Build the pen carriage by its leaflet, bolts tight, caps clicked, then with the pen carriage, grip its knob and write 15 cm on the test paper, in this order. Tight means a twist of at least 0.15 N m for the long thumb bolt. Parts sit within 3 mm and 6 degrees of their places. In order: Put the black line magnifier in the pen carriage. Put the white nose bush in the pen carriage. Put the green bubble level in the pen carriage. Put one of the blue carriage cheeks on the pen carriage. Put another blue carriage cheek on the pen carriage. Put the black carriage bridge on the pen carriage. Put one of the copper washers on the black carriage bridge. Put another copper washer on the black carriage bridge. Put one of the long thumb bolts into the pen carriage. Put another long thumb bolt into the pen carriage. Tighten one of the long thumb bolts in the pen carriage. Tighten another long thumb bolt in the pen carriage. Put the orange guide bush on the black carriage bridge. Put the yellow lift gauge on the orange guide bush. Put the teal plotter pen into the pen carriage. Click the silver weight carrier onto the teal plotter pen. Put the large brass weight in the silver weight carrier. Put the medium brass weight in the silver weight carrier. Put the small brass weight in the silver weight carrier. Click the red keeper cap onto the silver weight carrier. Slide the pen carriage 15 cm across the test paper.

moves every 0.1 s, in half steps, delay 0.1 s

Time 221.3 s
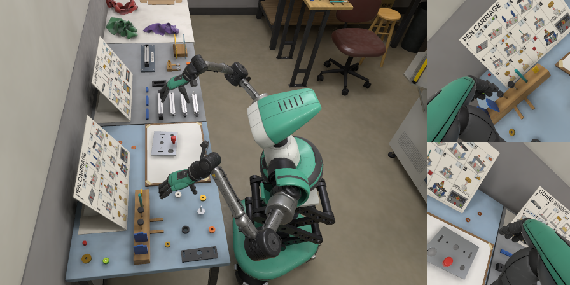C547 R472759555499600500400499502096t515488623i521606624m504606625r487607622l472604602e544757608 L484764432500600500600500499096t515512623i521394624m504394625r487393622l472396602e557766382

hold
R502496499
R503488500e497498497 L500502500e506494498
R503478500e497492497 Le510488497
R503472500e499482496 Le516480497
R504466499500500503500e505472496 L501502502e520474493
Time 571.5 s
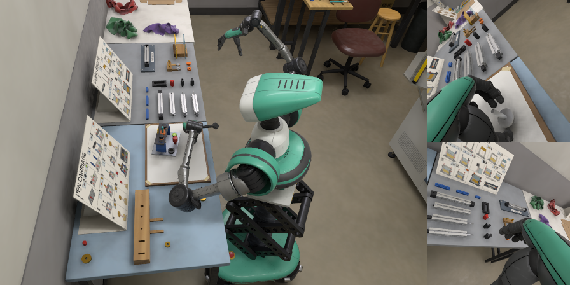C547 R536739634500600500408500538096t515488623i521606624m504606625r487607622l472604602e619749614 L494816550499600505515506401045t515483624i524423625m506423625r490460566l479461560e488792442

hold
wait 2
Lt500499500
L500500500t501494500i500502500m500502500r500500499l500500499
Lt500498500m500501500r500499500l500501500
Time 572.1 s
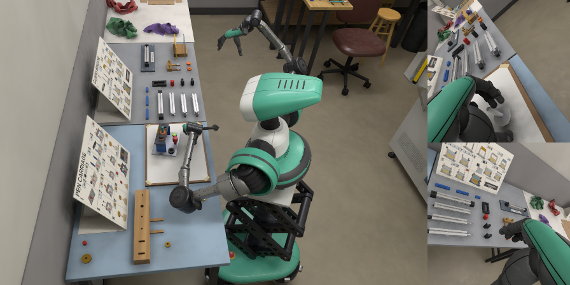C547 R536739634500600500408500538096t515488623i521606624m504606625r487607622l472604602e619749614 L494817550499600505515506401044t515483624i524424625m506423625r490460566l479461560e488792442

Lt500497500r500499500l501500500
Lt500493499i500504500m500504500r500500498l500500498
Lt500496500i500504500r500501500l500499500
Lt500492500i500509500m500509500l500500501
Lt500491500i500511500m501511500
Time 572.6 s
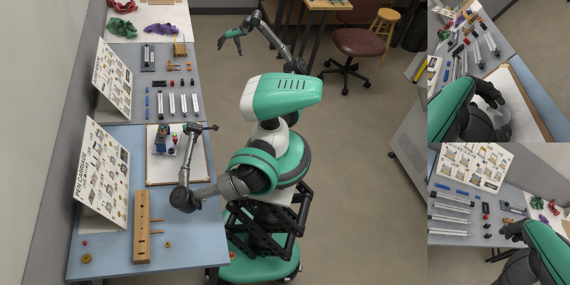C547 R536739634500600500408500538096t515488623i521606624m504606625r487607622l472604602e619749614 L494817550499600505515506401033t515475624i524428625m506427625r490460565l479461558e488792442

Lt500491500i500511500m501511500
Lt500498499i500500499m500499499r500499500
Lt501491497i499501498m499500498r500499498l500500498
Lt502484495i498503498m499502497r500500497
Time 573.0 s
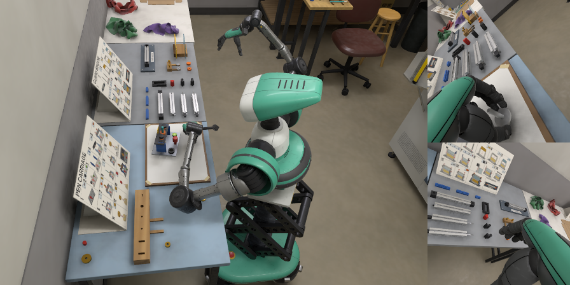C547 R536739634500600500408500538096t515488623i521606624m504606625r487607622l472604602e619749614 L494817550499600506515506401027t515475625i524433626m507432625r490460566l479461560e488792442

Lt502486496m500505498r500500497l501500497
Li499508498m500507498r500500497l501499497
Lt501488497i499509498r500500497
Lr500500497l500500498
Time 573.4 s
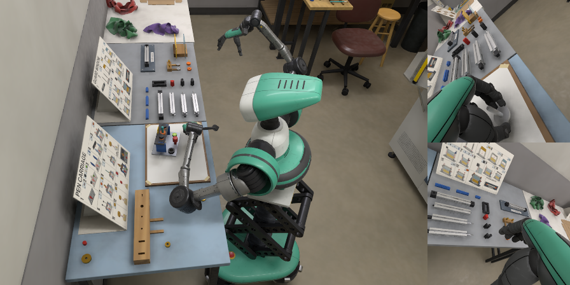C547 R536739634500600500408500538096t515488623i521606624m504606625r487607622l472604602e619749614 L494817550499600505515506401025t516472624i524432625m506432625r490460562l479460556e488792442

Lr500500497l500500498
hold
L500490500500498500500m500505499r500499497l500499498
L500476500
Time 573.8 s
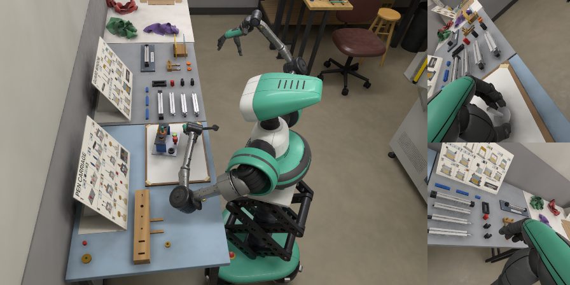C547 R536739634500600500408500538096t515488623i521606624m504606625r487607622l472604602e619749614 L494817550499600505515506401025t516472624i524432625m506432625r491460559l479460554e488792442

L490460498500492500500
L474452494500484500500i499507498m500506498r499499499l500499498
L457444487500474500500e485472497
L445436484500466500500
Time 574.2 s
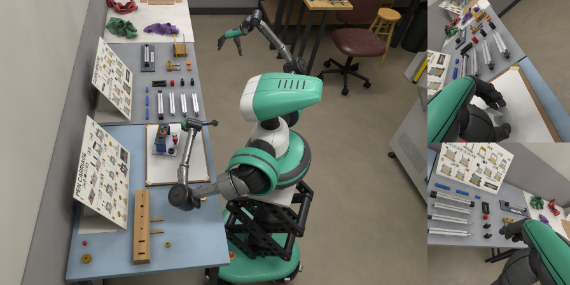C547 R536739634500600500408500538096t515488623i521606624m504606625r487607622l472604602e619749614 L490809549499600506523506403025t515472624i524432625m506432625r490459557l478459552e487790442

L435430482502462499500r500498499
L430428483502460499500
L425426480500460500500
L422426479498458501500
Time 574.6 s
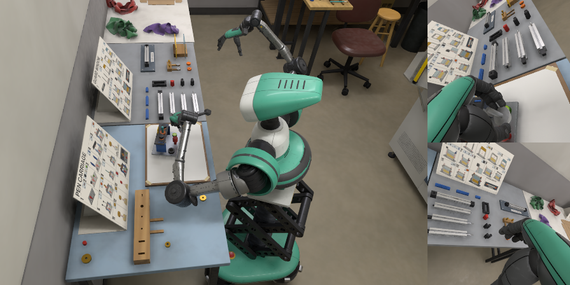C547 R536739634500600500408500538096t515488623i521606624m504606625r487607622l472604602e619749614 L477795545498600506548506412025t515472624i524432625m506432625r490457556l478459551e484784442

L422430479500458500500
L426436481500460500500
L435450482500462500500
L445470484500464500500
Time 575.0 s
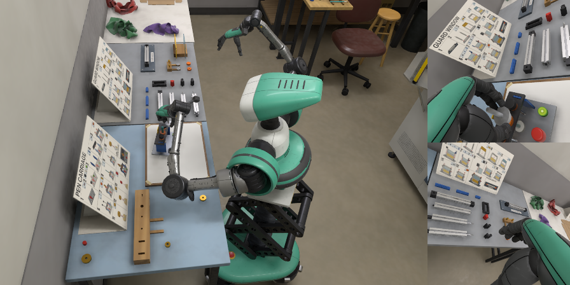C547 R536739634500600500408500538096t515488623i521606624m504606625r487607622l472604602e619749614 L462782541497600505571506429025t515472624i524432625m506432625r490457556l478459551e481777445

L461492488500472500500
L479512494498480501500
L493518498498488501500
hold
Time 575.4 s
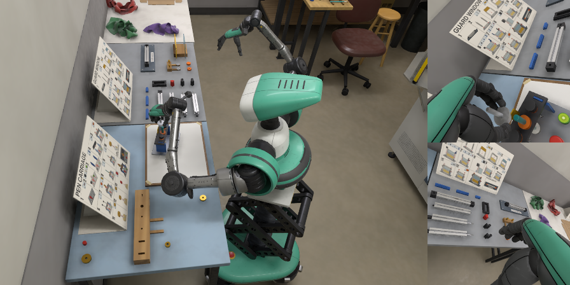C547 R536739634500600500408500538096t515488623i521606624m504606625r487607622l472604602e619749614 L455781539496600504582506443025t515472624i524432625m506432625r490457556l478459551e480774447

hold
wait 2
L501500502
L504500505
L505502506e498496501
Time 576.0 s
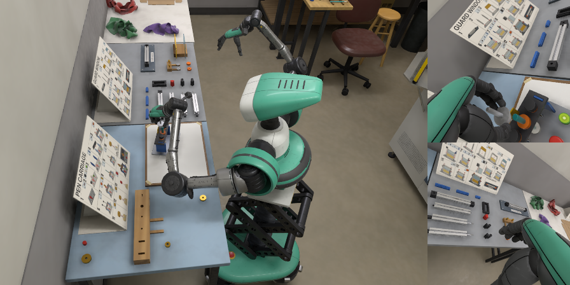C547 R536739634500600500408500538096t515488623i521606624m504606625r487607622l472604602e619749614 L455782539496600504583506444025t515472624i524432625m506432625r490457556l478459551e480775447

L505504506e498496501
L504508505
L505508506
L505510506
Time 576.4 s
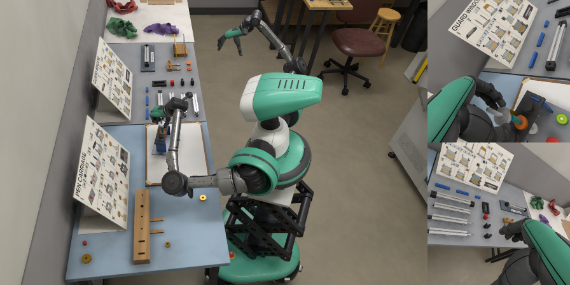C547 R536739634500600500408500538096t515488623i521606624m504606625r487607622l472604602e619749614 L456783540496600504583506444025t515472624i524432625m506432625r490457556l478459551e480775447

L504510505
L503510503
hold
L500502500
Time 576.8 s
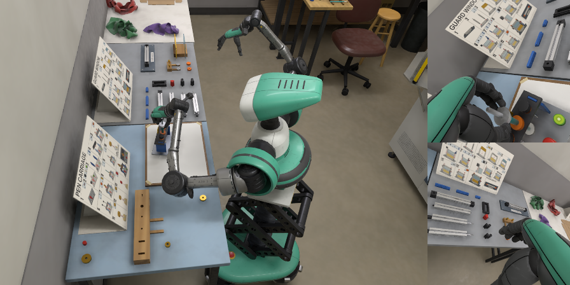C547 R536739634500600500408500538096t515488623i521606624m504606625r487607622l472604602e619749614 L457785541495600504583506444025t515472624i524432625m506432625r490457556l478459551e480775448

L499502498
hold
L499502498
hold
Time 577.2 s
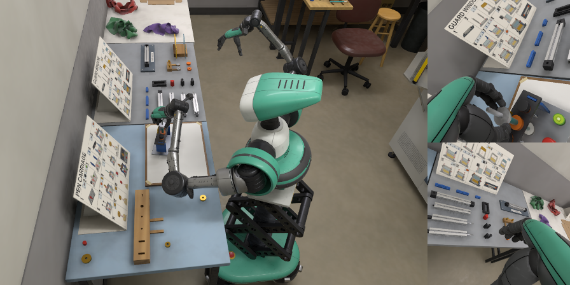C547 R536739634500600500408500538096t515488623i521606624m504606625r487607622l472604602e619749614 L457786541496600504583506444025t515472624i524432625m506432625r490457556l478459551e480776448

L499502498
L500502500
L500502500
L500502500
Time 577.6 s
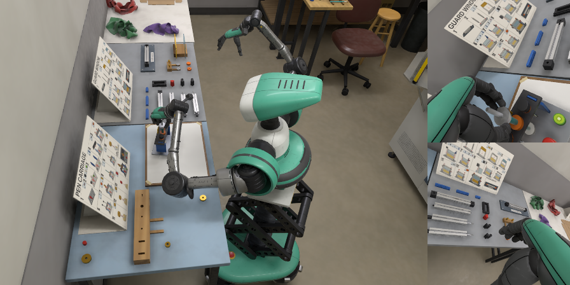C547 R536739634500600500408500538096t515488623i521606624m504606625r487607622l472604602e619749614 L456786541495600504583506444025t515472624i524432625m506432625r490457556l478459551e480776447

hold
L502504499
hold
L500504500
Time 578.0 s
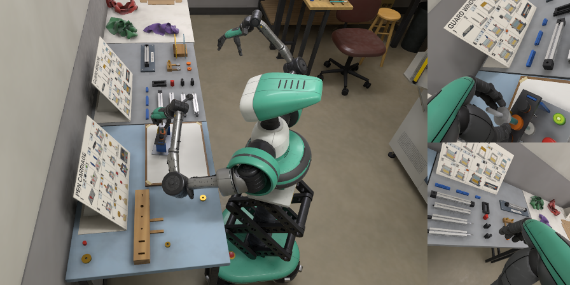C547 R536739634500600500408500538096t515488623i521606624m504606625r487607622l472604602e619749614 L457787541495600504583506444025t515472624i524432625m506432625r490457556l478459551e481776447

L500498500
hold
hold
L500500500
hold
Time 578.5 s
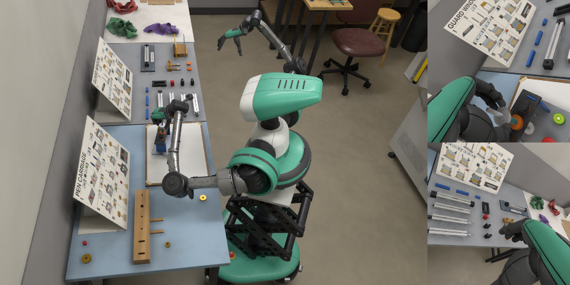C547 R536739634500600500408500538096t515488623i521606624m504606625r487607622l472604602e619749614 L457787541495600504583506444025t515472624i524432625m506432625r490457556l478459551e481776447

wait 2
L500502500
hold
L500504500
hold
L499506498
hold
L500506500
hold
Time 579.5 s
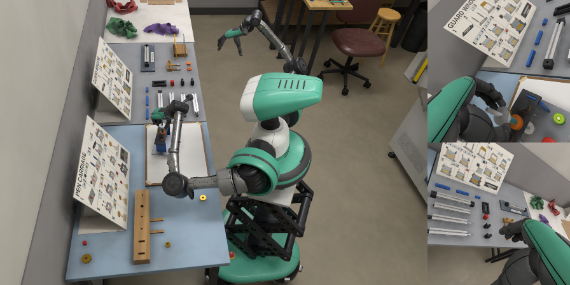C547 R536739634500600500408500538096t515488623i521606624m504606625r487607622l472604602e619749614 L456787541495600504583506444025t515472624i524432625m506432625r490457556l478459551e481776447

hold
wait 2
L499506498
hold
hold
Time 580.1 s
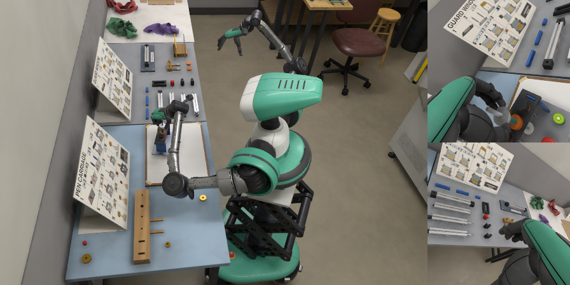C547 R536739634500600500408500538096t515488623i521606624m504606625r487607622l472604602e619749614 L456787541495600504583506444025t515472624i524432625m506432625r490457556l478459551e481776447

L500508500
hold
hold
hold
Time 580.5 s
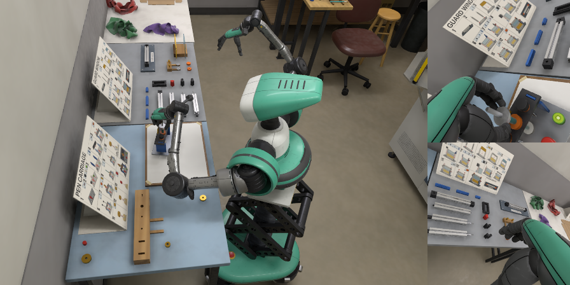C547 R536739634500600500408500538096t515488623i521606624m504606625r487607622l472604602e619749614 L456788541495600504583506444025t515472624i524432625m506432625r490457556l478459551e481777447

L500502500t500490498i500505500m500504499
L500500500t500494499i500503500m500503499
L500498500t500498500i500501500m500501500
Lt500500499i499500499m500499500
Lt500501500i499499500
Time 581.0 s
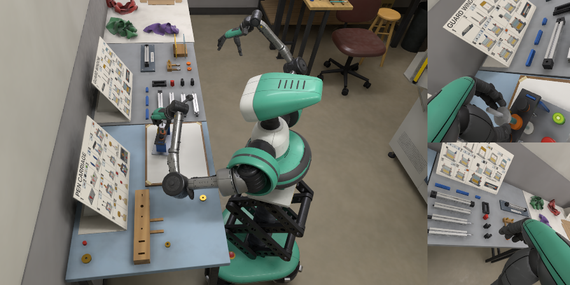C547 R536739634500600500408500538096t515488623i521606624m504606625r487607622l472604602e619749614 L457787541495600504583506444026t515473624i524432626m506432625r490457556l478459551e481777447

Lt500501500i500498500m500498500
Lt500502500i500497500m500498500
Lt500503500i500497500m500497500
Lt500503500m500498500r500501502l500501501
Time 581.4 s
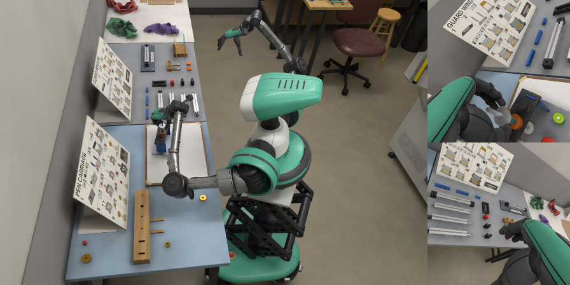C547 R536739634500600500408500538096t515488623i521606624m504606625r487607622l472604602e619749614 L457788541496600504583506444031t515476624i524429625m506429625r490457556l478459551e481777447

Lt500503500r500504504l501502505
Lr500501505l500501504
Lr500501503l500501503
L500494500m500499500r500499504l500501504
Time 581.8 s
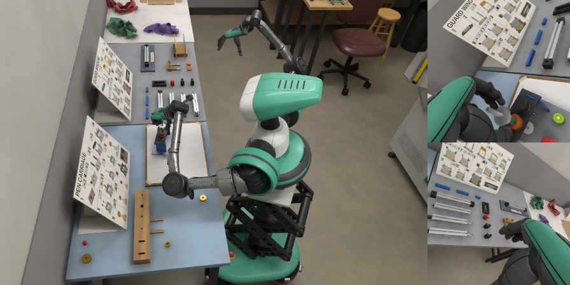C547 R536739634500600500408500538096t515488623i521606624m504606625r487607622l472604602e619749614 L456788541495600504583506444036t515478624i524428625m506428625r490460560l478460554e481777447

L500488500498500501500l501501504
L501482502r500499503
L501484502r500500502
L500490500l500500501
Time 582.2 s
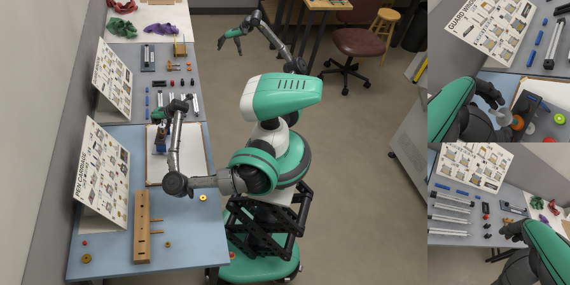C547 R536739634500600500408500538096t515488623i521606624m504606625r487607622l472604602e619749614 L457785541495600503583506444037t515479624i524428625m506427625r490458564l479461559e480775448

L500496500r500501501
Lr500501501
Lt500498500i500503500m500502500r500501501
Lt500492500i500508500m500508500
